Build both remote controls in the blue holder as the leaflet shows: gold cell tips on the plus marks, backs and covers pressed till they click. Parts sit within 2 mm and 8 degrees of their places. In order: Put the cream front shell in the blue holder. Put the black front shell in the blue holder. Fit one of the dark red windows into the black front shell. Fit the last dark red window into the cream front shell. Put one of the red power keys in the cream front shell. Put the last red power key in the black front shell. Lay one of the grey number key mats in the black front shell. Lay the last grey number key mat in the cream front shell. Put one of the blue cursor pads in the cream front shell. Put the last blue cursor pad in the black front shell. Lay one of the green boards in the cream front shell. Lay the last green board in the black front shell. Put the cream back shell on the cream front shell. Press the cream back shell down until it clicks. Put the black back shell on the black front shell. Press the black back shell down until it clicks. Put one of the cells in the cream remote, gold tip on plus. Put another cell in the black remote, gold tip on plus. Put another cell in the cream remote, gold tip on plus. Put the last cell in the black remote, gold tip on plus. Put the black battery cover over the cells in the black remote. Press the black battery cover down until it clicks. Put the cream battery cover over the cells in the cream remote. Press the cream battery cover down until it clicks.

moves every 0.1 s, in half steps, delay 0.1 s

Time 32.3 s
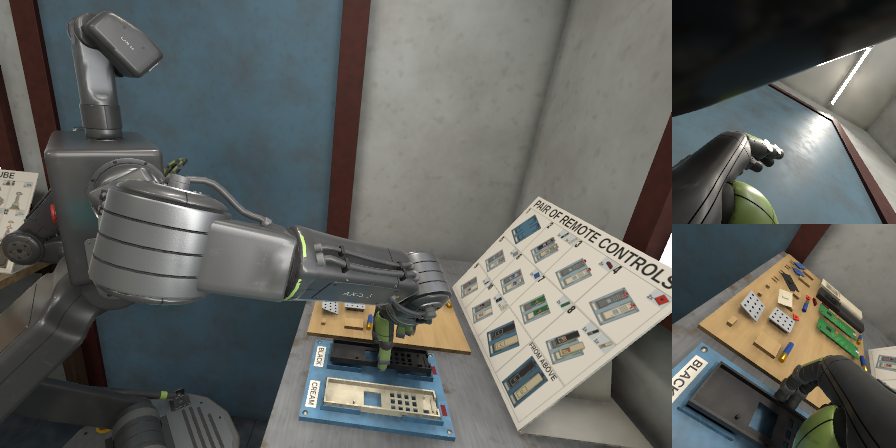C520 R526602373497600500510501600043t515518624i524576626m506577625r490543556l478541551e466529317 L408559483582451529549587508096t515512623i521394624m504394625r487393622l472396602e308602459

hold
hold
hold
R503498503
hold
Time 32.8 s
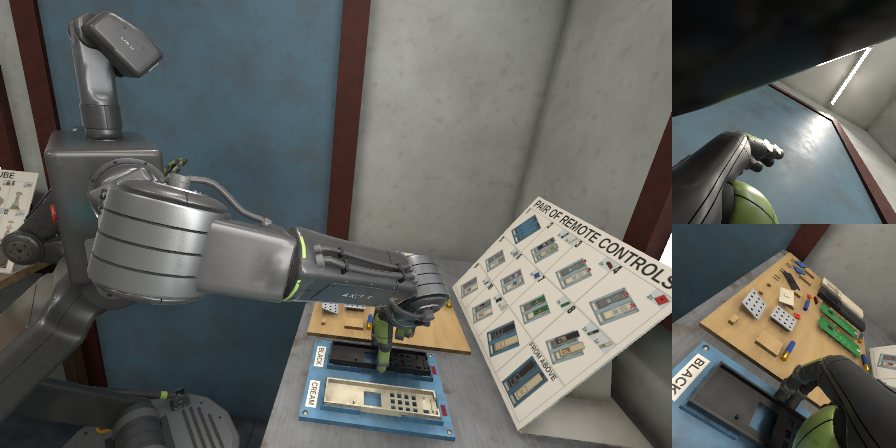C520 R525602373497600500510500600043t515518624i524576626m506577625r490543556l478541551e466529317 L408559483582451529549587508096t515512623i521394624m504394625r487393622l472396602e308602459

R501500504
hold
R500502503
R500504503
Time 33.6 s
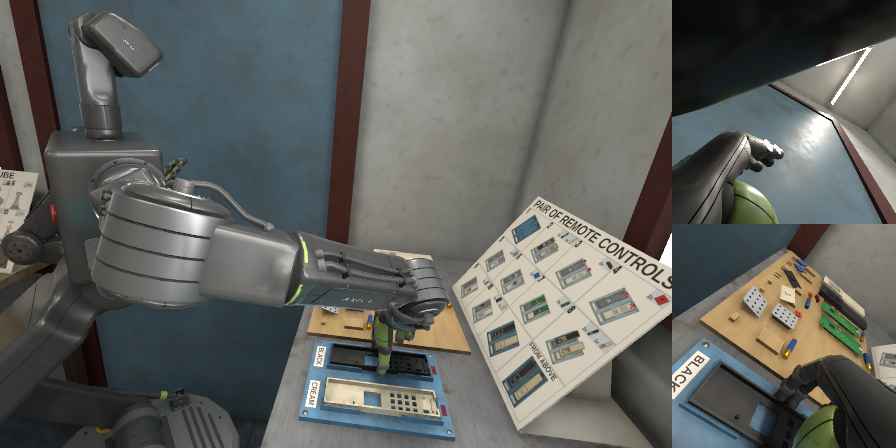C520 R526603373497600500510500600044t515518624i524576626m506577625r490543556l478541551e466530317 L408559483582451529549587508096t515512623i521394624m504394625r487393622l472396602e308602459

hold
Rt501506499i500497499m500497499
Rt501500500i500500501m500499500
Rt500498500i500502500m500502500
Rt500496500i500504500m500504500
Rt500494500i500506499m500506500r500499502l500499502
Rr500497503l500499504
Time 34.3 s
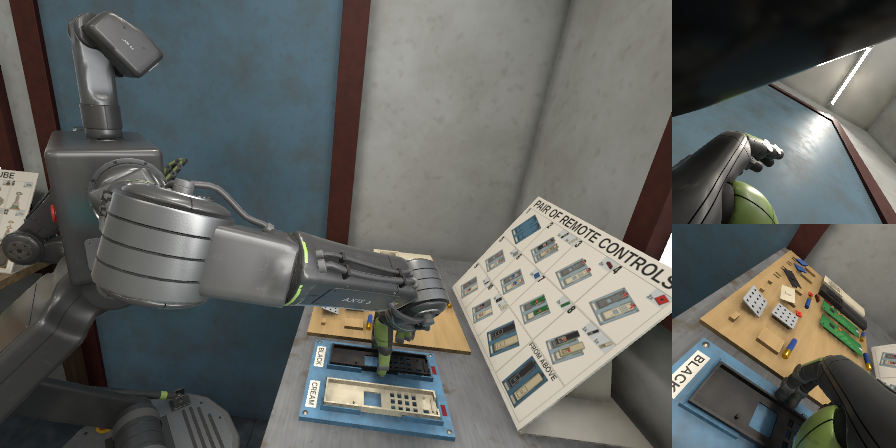C520 R526603373497600500510500600052t515514624i524581626m507581625r490543556l478541552e466530317 L408559483582451529549587508096t515512623i521394624m504394625r487393622l472396602e308602459

Rt500497500i500502500m500502500r500499505l500499503
Rr500499503l501499505
R500496503
R500494503r500499505l501499504
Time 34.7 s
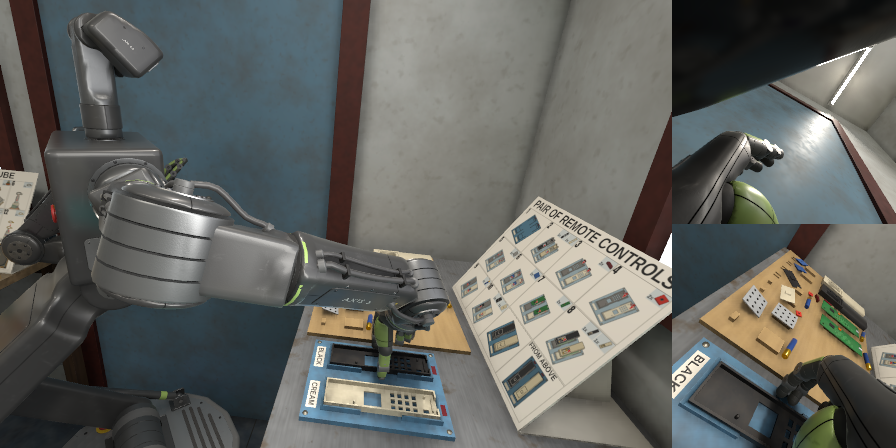C520 R526603373497600500510500600057t515511624i524583626m507583625r490541561l479540557e466530317 L408559483582451529549587508096t515512623i521394624m504394625r487393622l472396602e308602459

R500486503l500500502
R500476503r500500504
R500474503
R500480503
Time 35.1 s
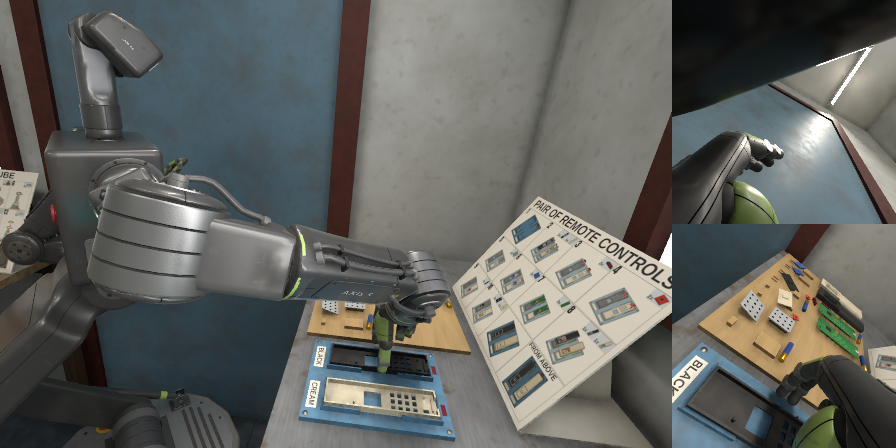C520 R525599373497600500510500600057t515511624i524583626m507583625r490540566l478539559e465529317 L408559483582451529549587508096t515512623i521394624m504394625r487393622l472396602e308602459

R503488503
R503494503
hold
hold
Ri499501500m500499500
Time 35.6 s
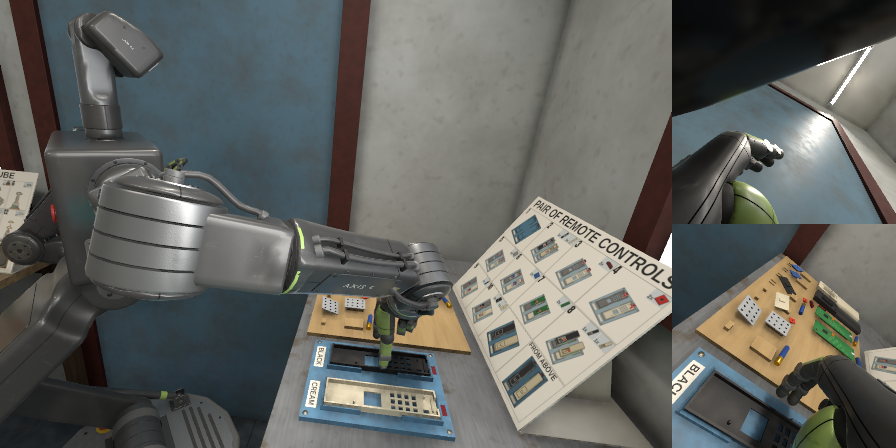C520 R526598373497600500510500600057t515511624i524583626m507583625r490540566l478540559e465528317 L408559483582451529549587508096t515512623i521394624m504394625r487393622l472396602e308602459

Rt500495501i498507501m499490497
Rt500487501i495515500m498470481
Rt500481500i494518499m499465462
Rt501483498i494515497m501474459
hold
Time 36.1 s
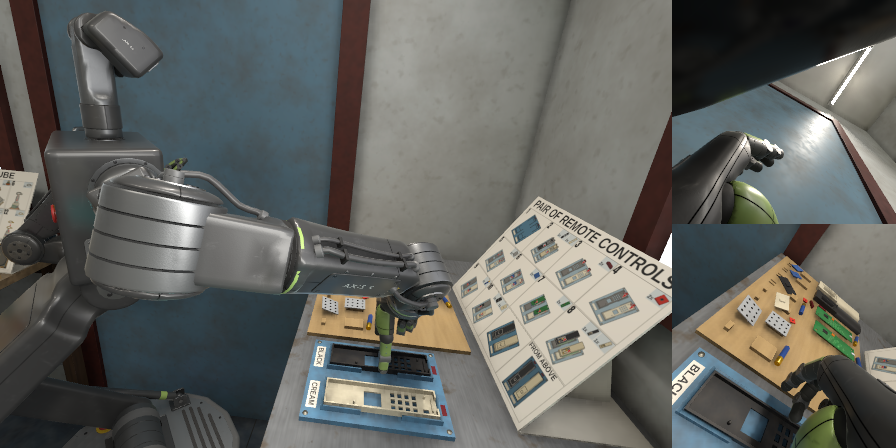C520 R526598373497600500510500600065t515495625i518601625m505548596r490540566l478540559e465528317 L408559483582451529549587508096t515512623i521394624m504394625r487393622l472396602e308602459

Rt500496499i498502499
Rm500499494
Rm500500495
hold
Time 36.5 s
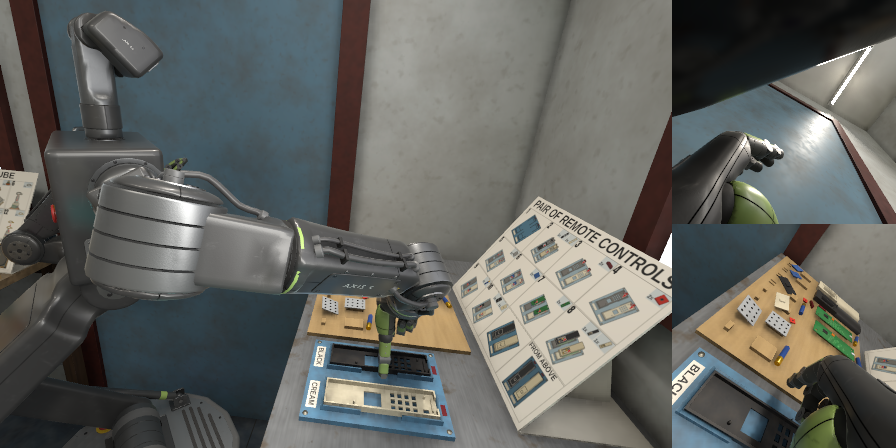C520 R526598373497600500510500600070t515488623i515603625m506543576r490540566l478540559e465528317 L408559483582451529549587508096t515512623i521394624m504394625r487393622l472396602e308602459

R502498517500508500500t500511501i500488501
R509496543500522500500
R514494567500536500500t500513500i500488498
R515492583500544500500t500510496i500490489
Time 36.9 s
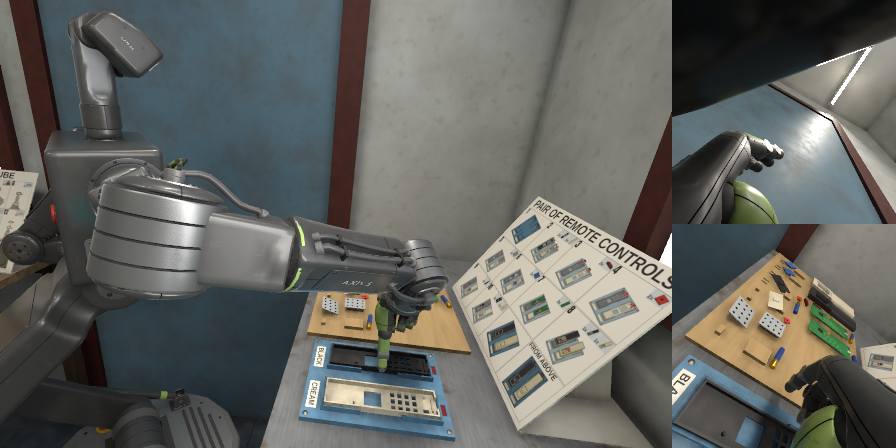C520 R527598379497600500521501598054t515498624i515592626m506543574r490540566l478540559e466529317 L408559483582451529549587508096t515512623i521394624m504394625r487393622l472396602e308602459

R514492586500546500500t500512489i501488482
R515492583500542500500t501512483i501490485
R511494576502536499500t501510486i501490492e529562512
R505496557502522499500t501512492i500497498e519632507
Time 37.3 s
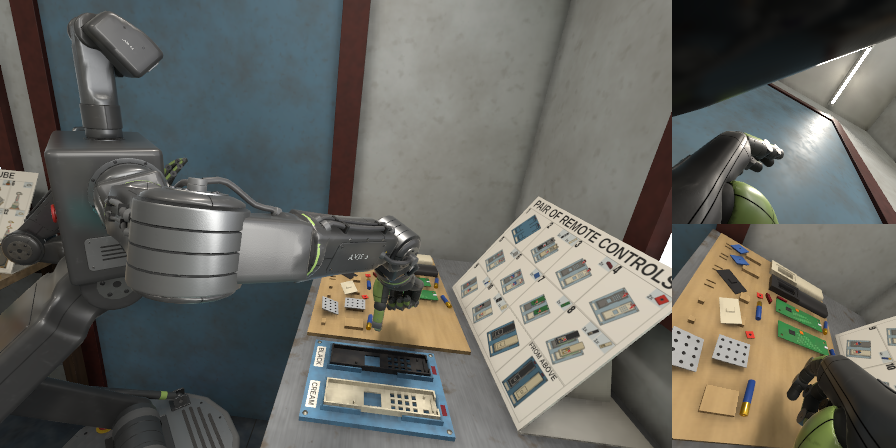C520 R530596396496600500550502586031t516514611i516577608m506543574r490540566l478540559e472536320 L408559483582451529549587508096t515512623i521394624m504394625r487393622l472396602e308602459

R508496530502516499500i500495500e510682518
R513496515500518500500t500504500i500496501e505642527
R509498516500516500500e508568525
R503496521499512498500t500499500e510526518
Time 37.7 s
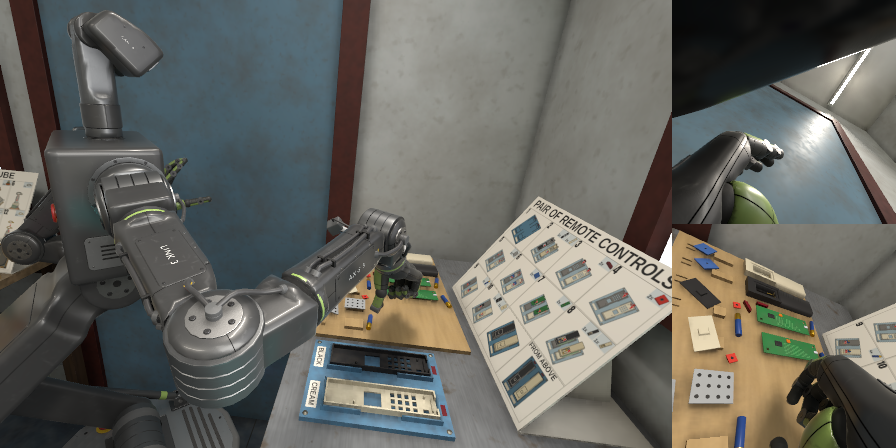C520 R531596402497600502562500579019t517523607i517571608m506543574r490540566l478540559e474564325 L408559483582451529549587508096t515512623i521394624m504394625r487393622l472396602e308602459

R501498523499510498500t500501500e510522518
R504498523500510500500t500499499i500500499e512520519
R504500520498510501500t500501500e513514518
R506498524500512500500e514516522
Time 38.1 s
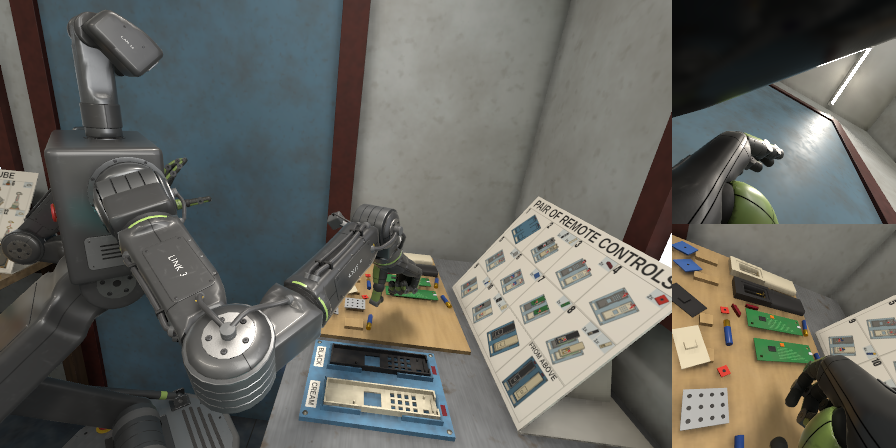C520 R532596407497600502568500573018t517523606i517569608m506543574r490540566l478540559e477568329 L408559483582451529549587508096t515512623i521394624m504394625r487393622l472396602e307602459

R508496549500526500500e528534547
R514496576500540500500
R517494589500546500500
R518492590500548500500e549530607
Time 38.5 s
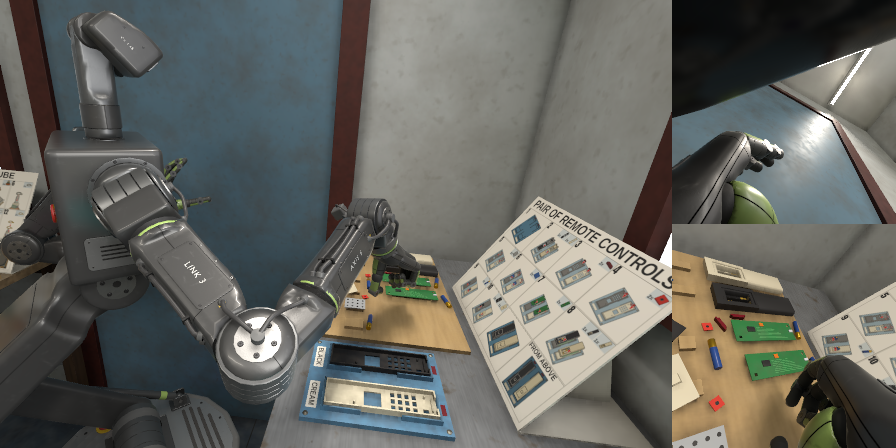C520 R534595419497600503583501556017t517524607i517570607m506543574r490540566l478540559e485577344 L408559483582451529549587508096t515512623i521394624m504394625r487393622l472396602e308602459

R517496589499550498500e543520612
R517498589499550498500e535516616
R516500590500548500500
R514504589500546500500
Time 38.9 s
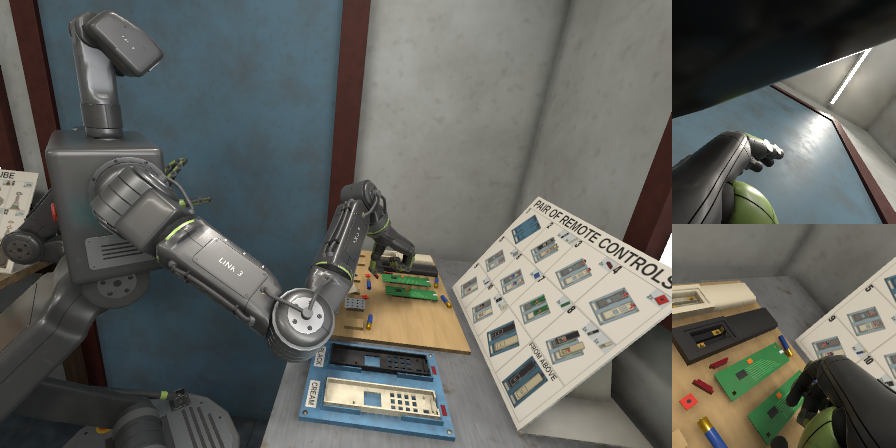C520 R538594438498600503597501523017t517524607i517570607m506543574r490540566l478540559e493580369 L408559483582451529549587508096t515512623i521394624m504394625r487393622l472396602e308602459

R515516583499544498500
R514528573499540498500
R508536549500528500500
R503536521502512499500
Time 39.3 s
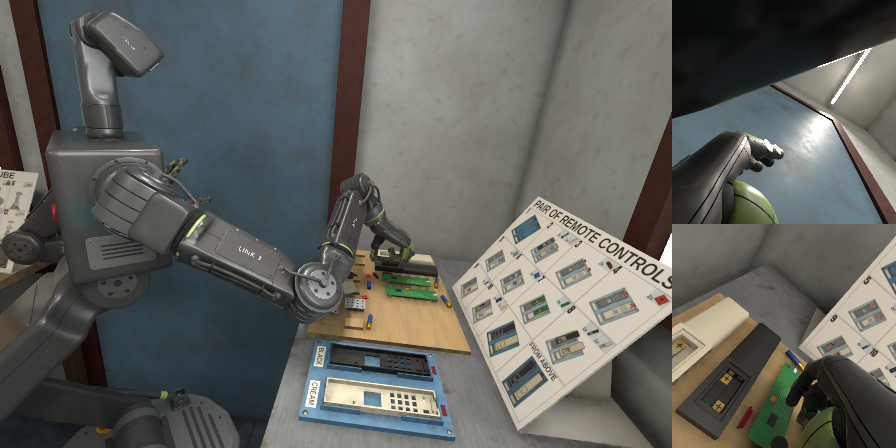C520 R541599454499600503600501491017t517524607i517570607m506543574r490540566l478540559e494581390 L408559483582451529549587508096t515512623i521394624m504394625r487393622l472396602e308602459

R501524504502504499500
hold
hold
hold
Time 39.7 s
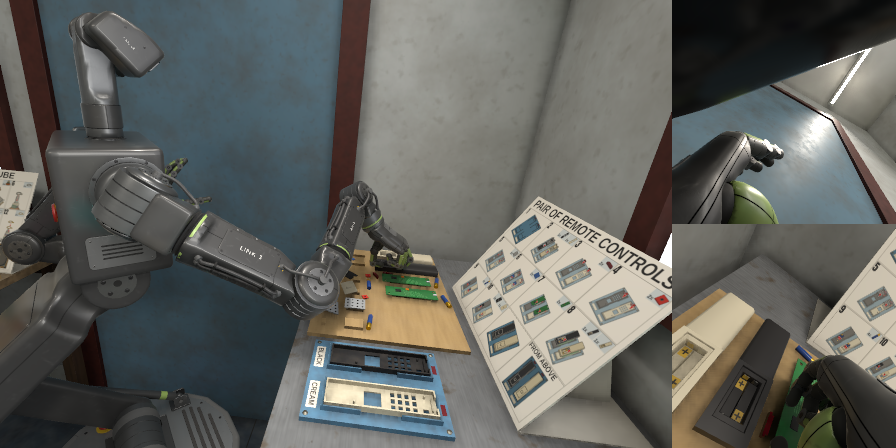C520 R541603456500600503599501488017t517524607i517570607m506543574r490540566l478540559e493582390 L408559483582451529549587508096t515512623i521394624m504394625r487393622l472396602e308602459

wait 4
R501514504
R502526511498498501500
R501526510
R498518504
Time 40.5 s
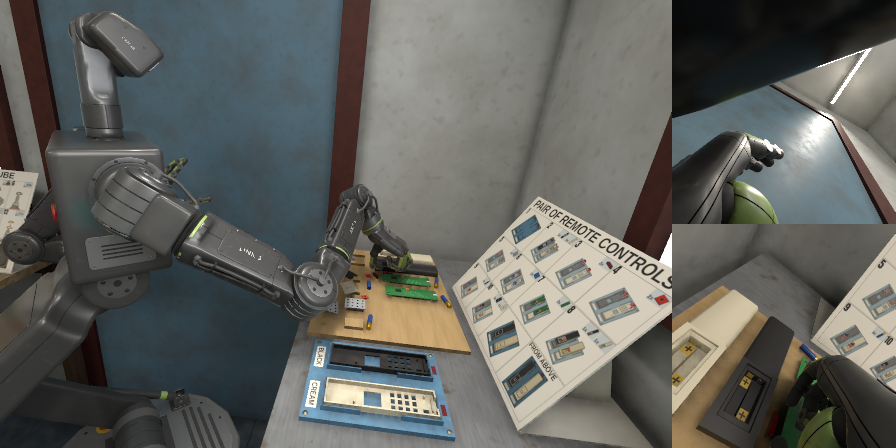C520 R542606457499600503599501489017t517524607i517570607m506543574r490540566l478540559e492584391 L408559483582451529549587508096t515512623i521394624m504394625r487393622l472396602e308602459

R498512501
R500506500
hold
hold
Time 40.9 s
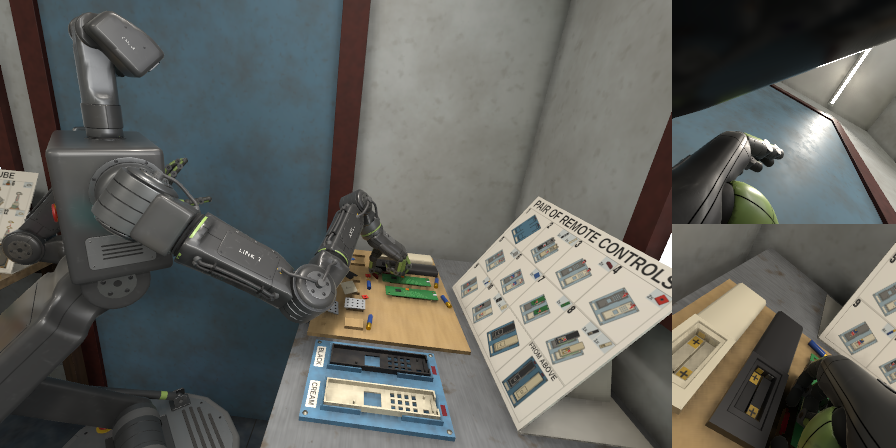C520 R542609457499600503599501489017t517524607i517570607m506543574r490540566l478540559e491585391 L408559483582451529549587508096t515512623i521394624m504394625r487393622l472396602e308602459

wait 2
R500498503
hold
R500498503
hold
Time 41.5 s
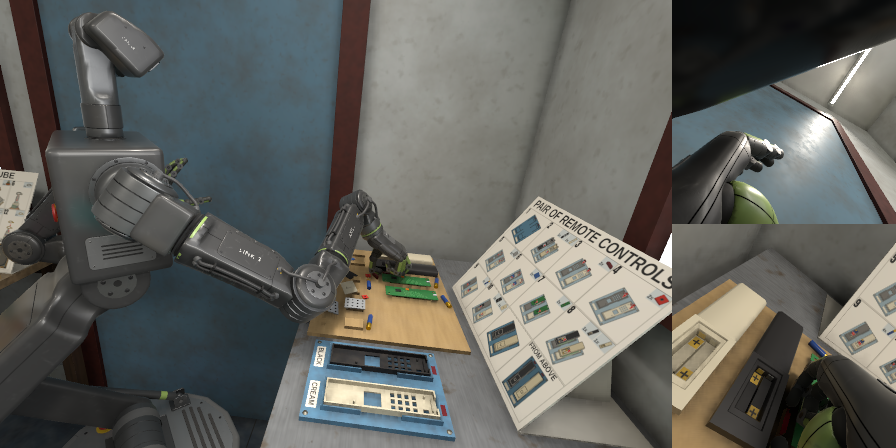C520 R542609458499600503599501489017t517524607i517570607m506543574r490540566l478540559e491585391 L408559483582451529549587508096t515512623i521394624m504394625r487393622l472396602e308602459

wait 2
Rt501505500i501496501
hold
Ri501495500
Rt500502500i500495500
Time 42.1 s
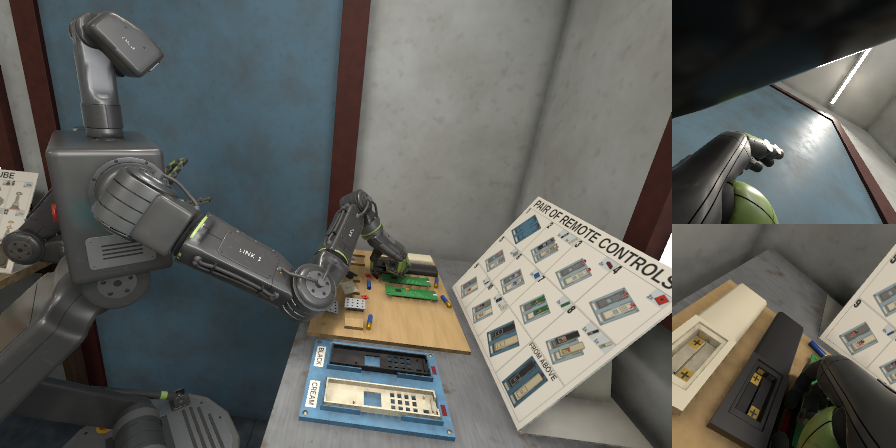C520 R542609458499600503599501489012t518528607i518566608m506543574r490540566l478540559e491585391 L408559483582451529549587508096t515512623i521394624m504394625r487393622l472396602e308602459

Rt500499499i500498499
Rt500500498i500498498m500500497r500500497l501500498
hold
Rt500504499i500497499m500500497r500500497l501500497
Rm500500497r500500497
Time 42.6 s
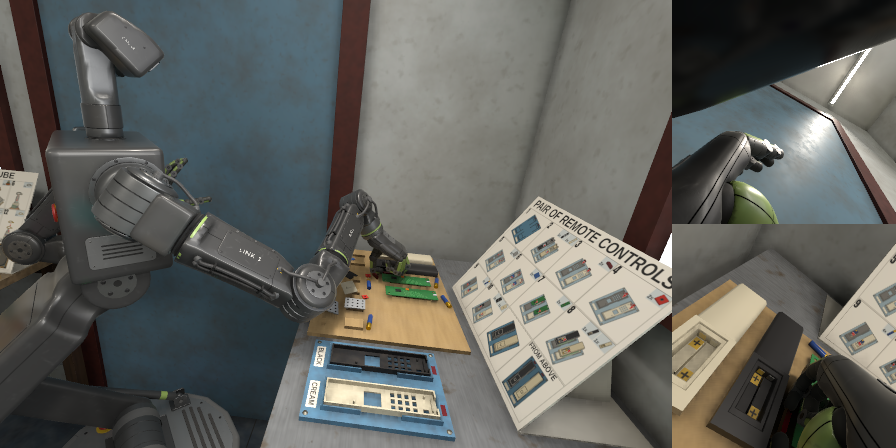C520 R542609458499600503599501489012t517527606i518565607m506543571r490540563l479540557e491585391 L408559483582451529549587508096t515512623i521394624m504394625r487393622l472396602e308602459

Rm500500497r500500497l500500498
R498498501m500500497l500500498
R500494500i501496499m500501498r500501498l500501498
R500490500m500501498
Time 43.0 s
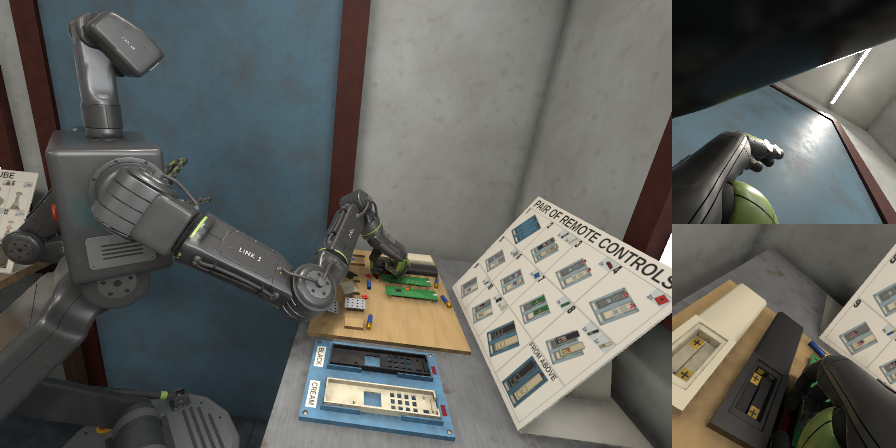C520 R541609458499600503599501489011t517528606i517565608m506543568r490540560l479540555e492584391 L408559483582451529549587508096t515512623i521394624m504394625r487393622l472396602e308602459

R500486500
R498480501
R498476501
R500480500
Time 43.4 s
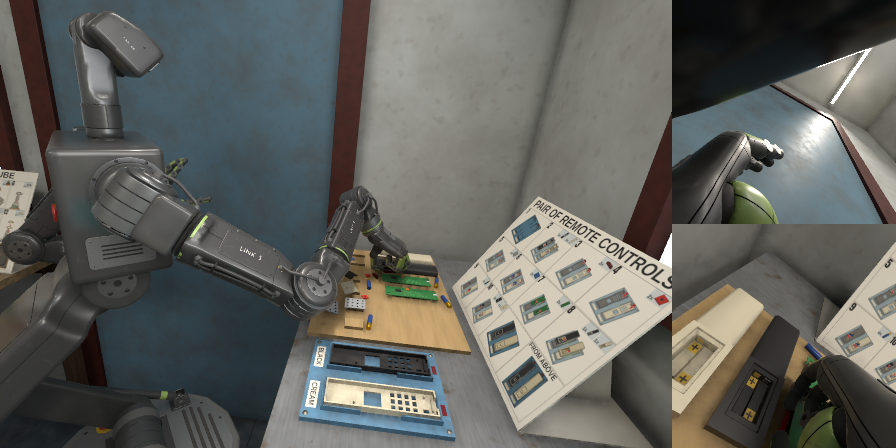C520 R541605458499600503599501489011t517528606i518565608m506544566r490541559l479541554e492583392 L408559483582451529549587508096t515512623i521394624m504394625r487393622l472396602e308602459

R500488500
hold
hold
hold
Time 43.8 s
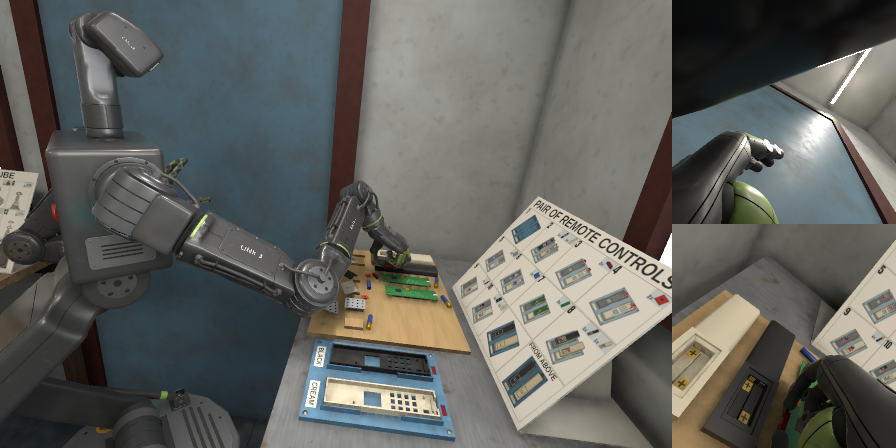C520 R541603458499600503599501489011t517528606i518565608m506544566r490541559l479541554e493582392 L408559483582451529549587508096t515512623i521394624m504394625r487393622l472396602e308602459

R501476480500488500500
R503456452500474500500
R505454415500456500500e511482392
R506464388500440500500
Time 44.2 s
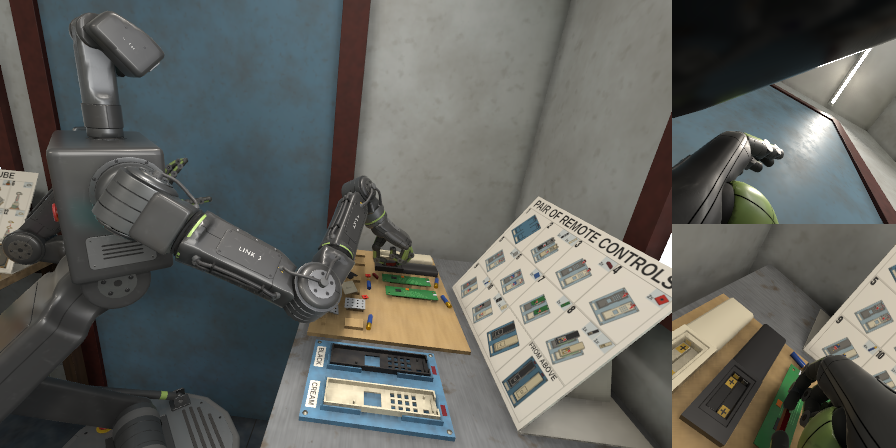C520 R542596448499600502600501508011t517528606i518565608m506544566r490541559l479541554e494580379 L408559484582451529549587508096t515512623i521394624m504394625r487393622l472396602e308602459

R507476374501432502500
R507484371500430503500
R507488371498430501500
R505492373500430500500
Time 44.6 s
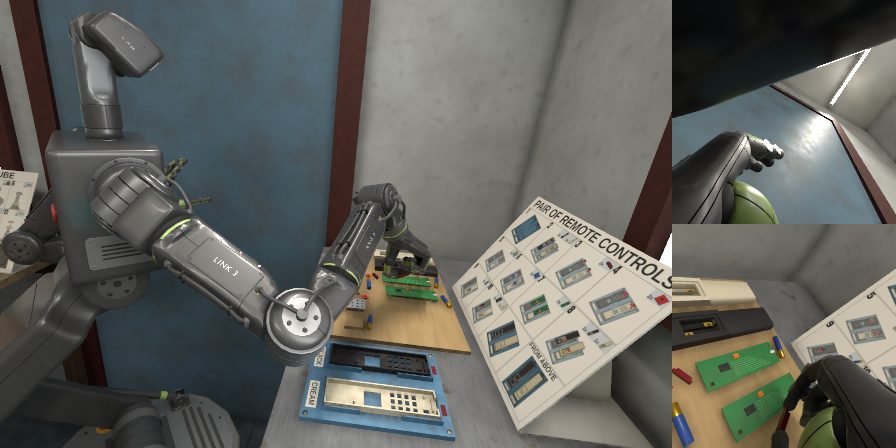C520 R543593420497600501583502556011t517528606i518565608m506544566r490541559l479541554e488574347 L408559483582451529549587508096t515512623i521394624m504394625r487393622l472396602e308602459

R507498374501430502500
R509504374500430503500
R509510374500430503500
R509516377498432501500
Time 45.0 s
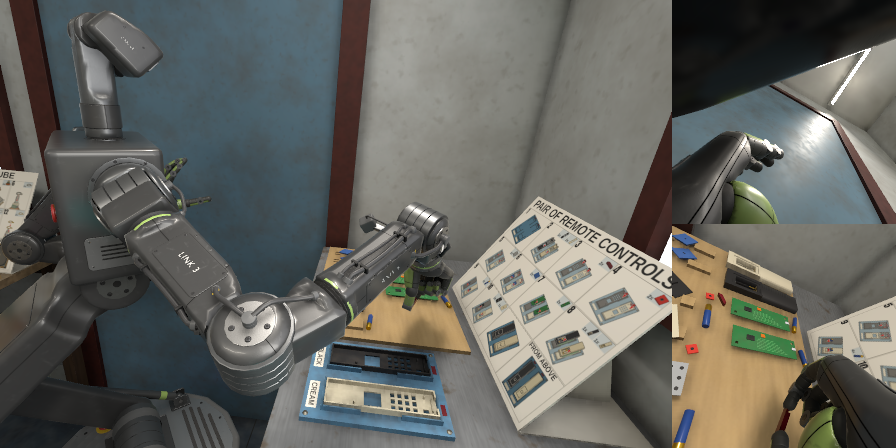C520 R545593392495600500544502590011t517528606i518565608m506544566r490541559l479541554e480564329 L407559483582451529549587508096t515512623i521394624m504394625r487393622l472396602e307602459

R507524390498438501500
R504534408498446501500
R502540442498466501500
R502540475498484501500
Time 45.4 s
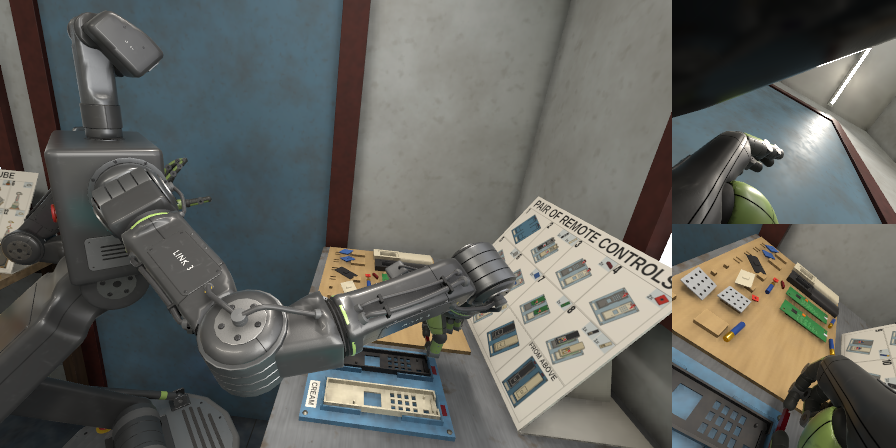C520 R546600372496600499508501600011t517528606i518565608m506544566r490541559l479541554e480564330 L408559483582451529549587508096t515512623i521394624m504394625r487393622l472396602e307602459

R500526494
hold
R498500501497500500500
hold
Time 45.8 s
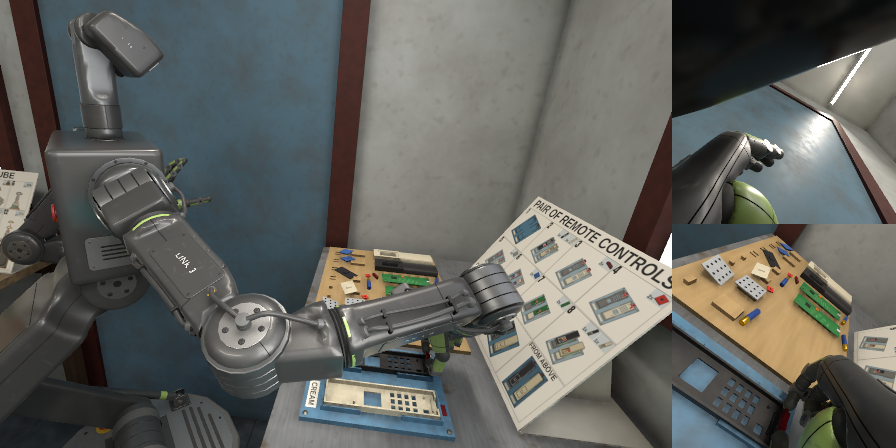C520 R546603371496600498505502600011t517528606i518565608m506544566r490541559l479541554e480565330 L408559483582451529549587508096t515512623i521394624m504394625r487393622l472396602e307602459

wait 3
R501500504
R502498506
hold
hold
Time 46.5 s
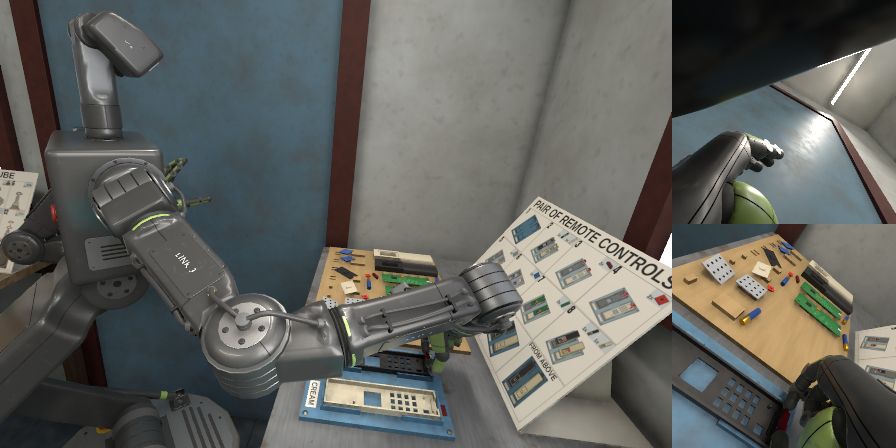C520 R546603372496600498505502600011t517528606i518565608m506544566r490541559l479541554e480565331 L408559483582451529549587508096t515512623i521394624m504394625r487393622l472396602e307602459

R500500503
hold
R500502503500500503500
R498506501501500504500
R498508501
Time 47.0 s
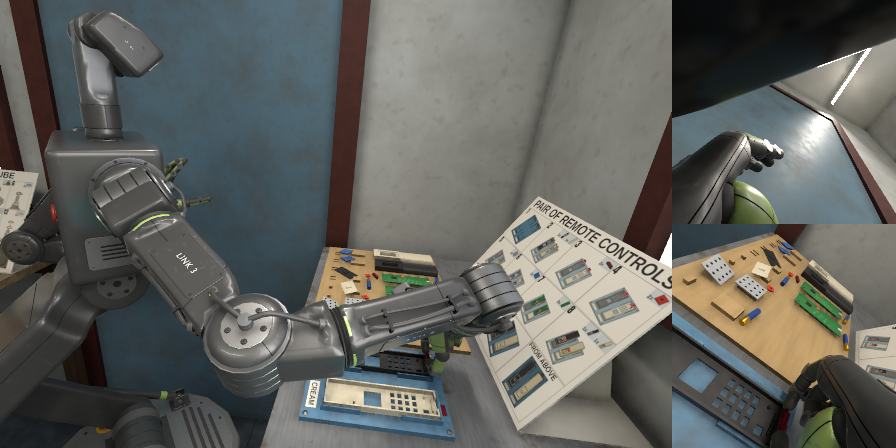C520 R546604372494600498505502600011t517528606i518565608m506544566r490541559l479541554e480566331 L408559483582451529549587508096t515512623i521394624m504394625r487393622l472396602e307602459

R500506503
hold
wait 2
R501500502
R501500502500502500500
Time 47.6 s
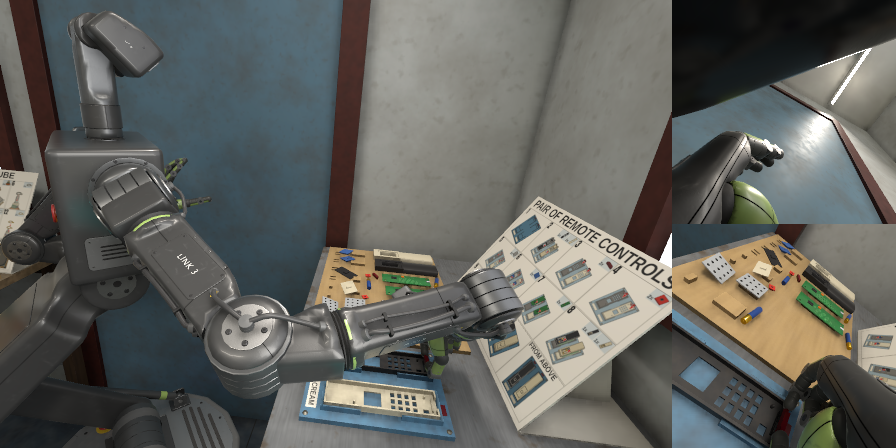C520 R546605372494600498505502600011t517528606i518565608m506544566r490541559l479541554e480566331 L408559483582451529549587508096t515512623i521394624m504394625r487393622l472396602e307602459

R501502502
R500502503
R500502503
hold
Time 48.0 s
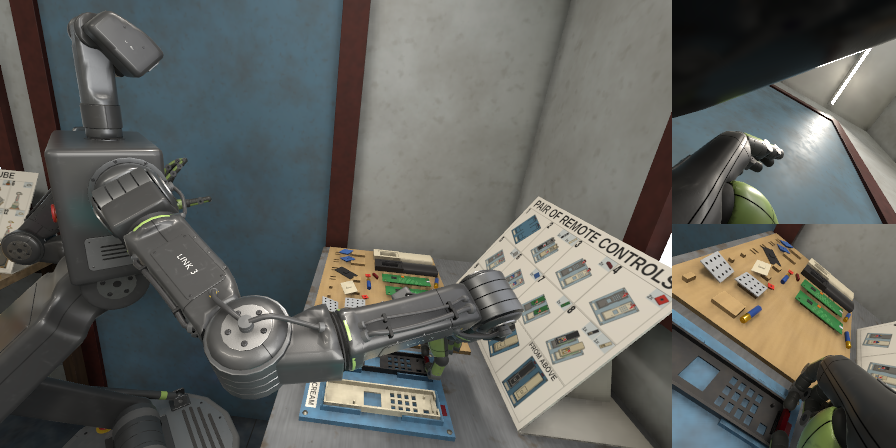C520 R546606372494600499506502600011t518528607i518565608m506544566r490541559l479541554e480566331 L407559483582451529549587508096t515512623i521394624m504394625r487393622l472396602e307602459

hold
R500498503
R500496503499500498500
R501494502498496486500
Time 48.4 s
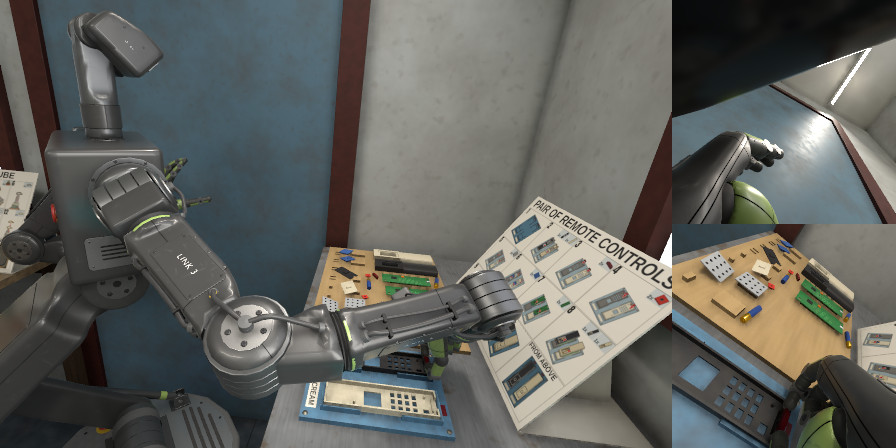C520 R546606372494600499506502600011t518528606i518565608m506544566r490541559l479541554e480566331 L408559483582451529549587508096t515512623i521394624m504394625r487393622l472396602e307602459

R498494501497494476500
R498494501498496480500
hold
hold
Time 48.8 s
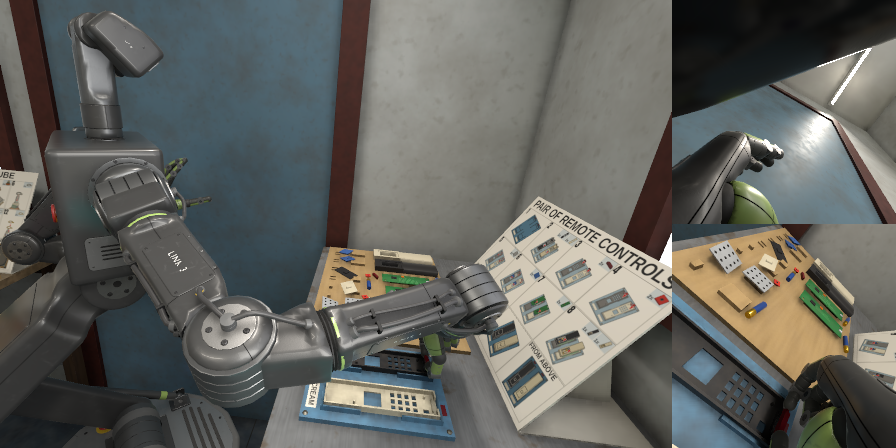C520 R546605371507600497503502600011t518528607i518565608m506544566r490541559l479541554e476563326 L407559483582451529549587508096t515512623i521394624m504394625r487393622l472396602e307602459

R501500504
hold
hold
R500498503499498498500
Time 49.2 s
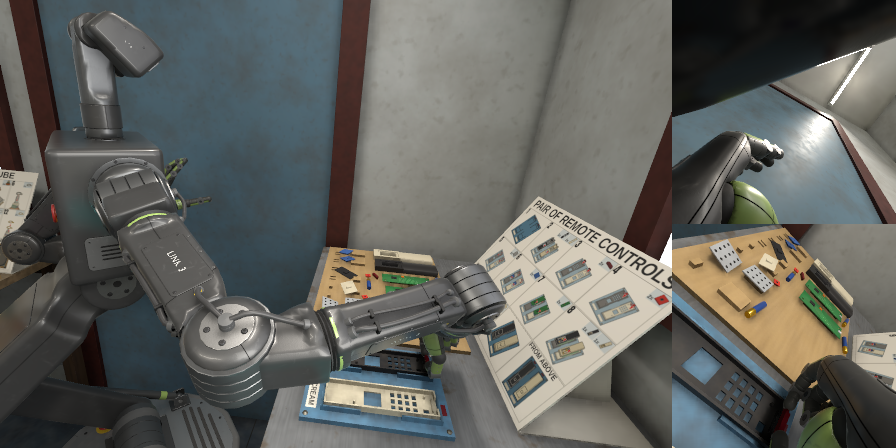C520 R546605372507600498503502600011t518528607i518565608m506544566r490541559l479541554e476564326 L408559483582451529549587508096t515512623i521394624m504394625r487393622l472396602e308602459

R500500503497498497500
R501502502
R501502502
R500502503
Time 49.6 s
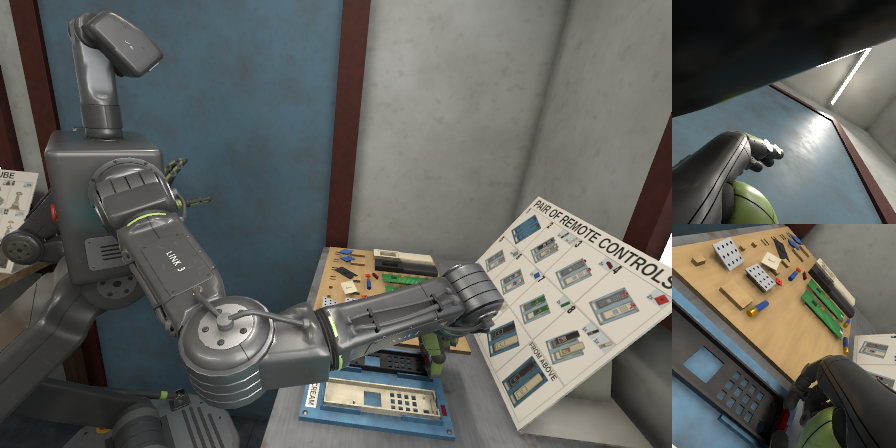C520 R546605372508600497503503600011t518528606i518565608m506544566r490541559l479541554e476564326 L408559483582451529549587508096t515512623i521394624m504394625r487393622l472396602e307602459

hold
hold
hold
hold
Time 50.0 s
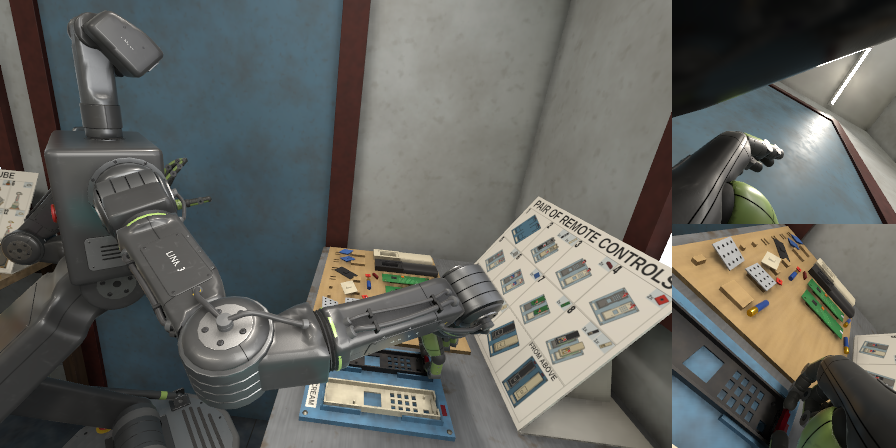C520 R546605372508600497503503600011t518528607i518565608m506544566r490541559l479541554e476564326 L408559483582451529549587508096t515512623i521394624m504394625r487393622l472396602e308602459

Rt500501499i500498499
Rt501500500i500499500
Rt500498500i500502500
R501500502t499495500i500505500
hold
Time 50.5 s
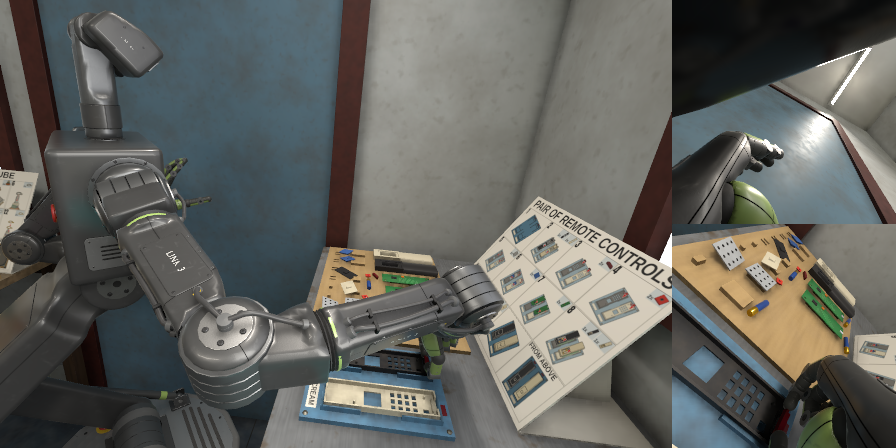C520 R546606372508600497503503600013t518527607i518565608m506544566r490541559l479541554e476564326 L408559483582451529549587508096t515512623i521394624m504394625r487393622l472396602e308602459

hold
Ri499502501
Ri499502501
R500498503
R500494503i500502501
R500486503
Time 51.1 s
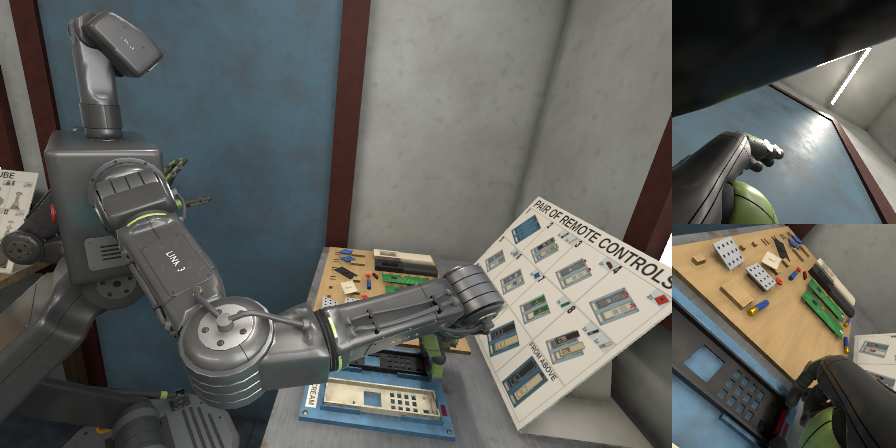C520 R546605372508600497503503600019t517523607i517570608m506544566r490541559l479541554e476563326 L408559483582451529549587508096t515512623i521394624m504394625r487393622l472396602e308602459

R501476502i500501500m500500501r500500501l500500501
R501474502t500501500i500500499m500499504r500499503l500499502
R500480503m500500506r500498503l500498503
R500488503i500499500m500500506r500499503l500498503
